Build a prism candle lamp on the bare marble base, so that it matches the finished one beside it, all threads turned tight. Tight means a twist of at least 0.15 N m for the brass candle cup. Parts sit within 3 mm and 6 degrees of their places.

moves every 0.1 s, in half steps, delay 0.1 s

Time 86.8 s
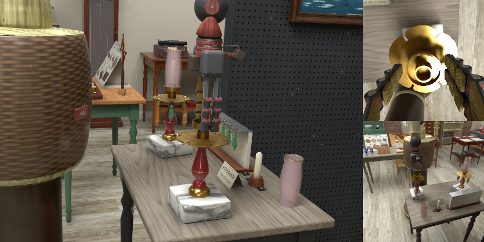C515 R516566509500600502528502404071e470400507

R498450501501496497500
R497460503500490500460
R499472507500480500460
R502478510500470500460
R499484512500464500460
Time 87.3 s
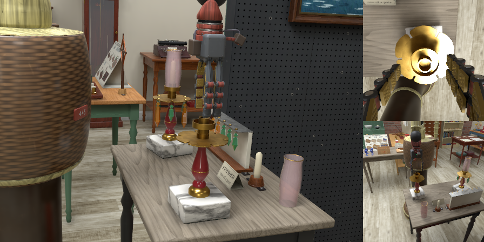C515 R516556510501600502538501407076e465394508

R500486515500462500460
R498488521500462500460
R501492526500460500461
R503496536500460500500
R503500545500462500500
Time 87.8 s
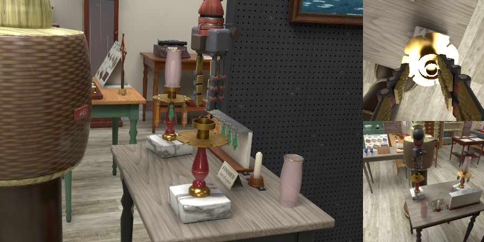C515 R517554516500600502568501427039e464393512

R504502551500462500500
R504506556500460500500
R505508559500460500500
R505508564500462500500
R504508566502462499500
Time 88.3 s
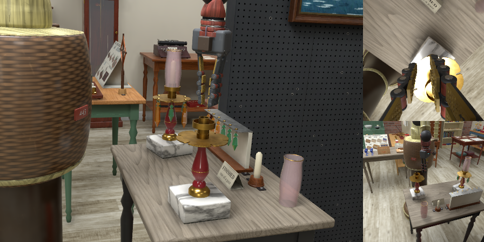C515 R519556529499600501588501452022e466395519

R505510568502460499500
R507512572502460499500
R507514576500462500500
R506514581502462499500
R508514584502462499500
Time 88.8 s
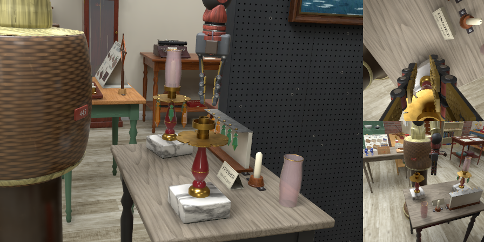C515 R521560551499600500599501490022e470401533

R506516585502460499500
R507516587502460499500
R508518589502462499500
R509518591502462499500
R509518591502460499500
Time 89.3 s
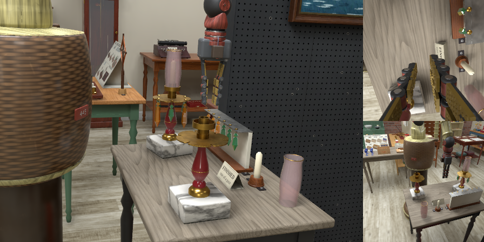C515 R524565574499600499597501526022e472410547

R508516589502460499500
R506514585502462499500
R505514583502462499500
R506514581502462499500
R506514579502460499500
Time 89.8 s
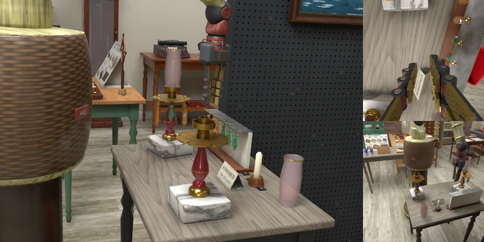C515 R527571598499600499581501559022e473420560

R504514575502460499500
R503512573504462498500
R501510570502462499500
R502510567502460499500
R501510564502460499500
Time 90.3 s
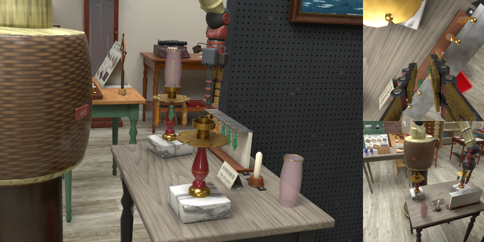C515 R529575618499600499555501584022e473430571

R502508561501462497500
R500506557501462497500
R499506555502460499500
R498506552502460499500
R498506549502462499500
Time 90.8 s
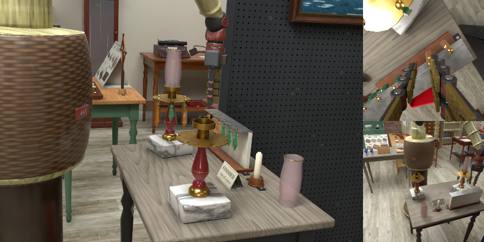C515 R530578634500600499521501598022e473439579

R497504546502464499500
R496504539502466499500
R498500529502472499500
R498498519502480499500
R497496508
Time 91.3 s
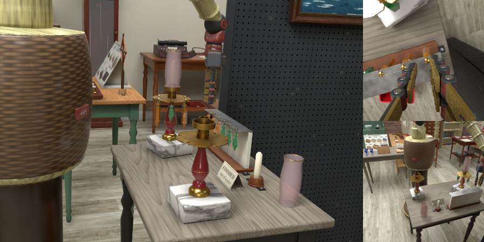C515 R530580645500600500491500600022e472446583

hold
hold
R497512497
R497526497
R494532496
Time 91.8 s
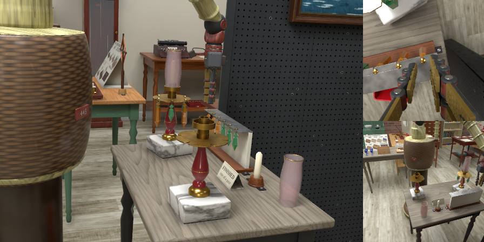C515 R530582645500600500489500599022e472449584

R497522499
R497516497
R496510495
R497502497
hold
